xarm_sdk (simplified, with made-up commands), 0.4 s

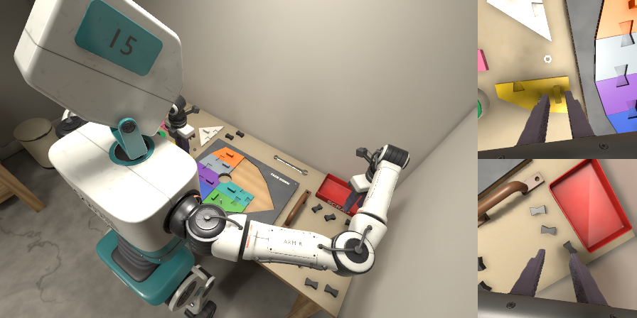R 486 -520 138, 0 0 -100, 75 -66 0, 44. L 360 175 53, 0 0 -100, -7 -100 0, 28. Base. Camera -118 -414 882, 55 34 -76, 58 -81 5
right.set_servo_cartesian([486.0, -519.8, 137.7, -179.9, 0.1, 48.9])
right.set_gripper_position(293)
left.set_servo_cartesian([360.1, 175.5, 52.6, 179.9, 0.3, -4.2])
left.set_gripper_position(187)
base.move(0.0, 0.0, 0.0)

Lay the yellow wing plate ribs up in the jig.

right.set_servo_cartesian([486.3, -519.4, 137.6, -179.9, 0.1, 48.9])
left.set_servo_cartesian([359.5, 176.0, 24.3, 180.0, 0.2, -4.2])
